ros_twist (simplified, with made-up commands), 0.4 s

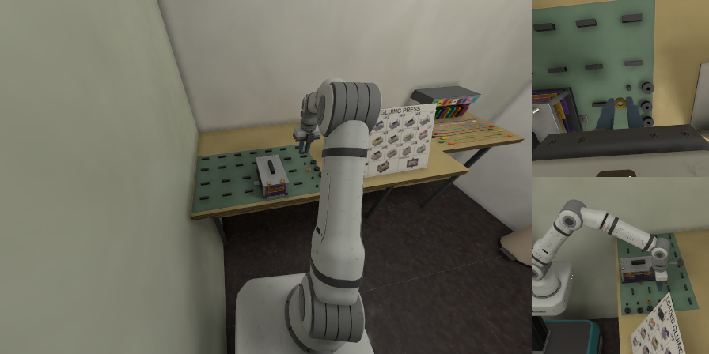R 657 -105 941, 1 0 -100, 10 -99 0, 19. Camera 4 141 1456, 69 -7 -72, -10 -99 0

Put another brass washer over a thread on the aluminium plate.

twist: {linear: {x: -0.019, y: 0.182, z: 0.057}, angular: {x: 0.00, y: 0.00, z: 0.00}}
gripper: {position: 0.013}
